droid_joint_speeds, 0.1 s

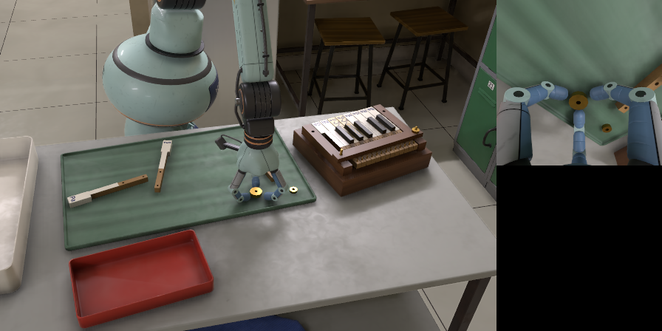R joints 66 45 95 14 37 -112, 190 -495 7, 0 0 -100, 82 58 0, 37, tips 0 -27 133, 23 13 132, -23 13 132. Torso joints 251. Base. Camera 192 -1398 818, -2 78 -63, 100 4 1

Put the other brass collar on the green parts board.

[0.02, -0.12, 0.03, -0.03, 0.09, 0.37, 0.74, 0.000, 0.000, 0.000, 0.000, 0.000, 0.000, 0.000, 0.000, 0.000, 0.000, 0.000, 0.000, 0.00]
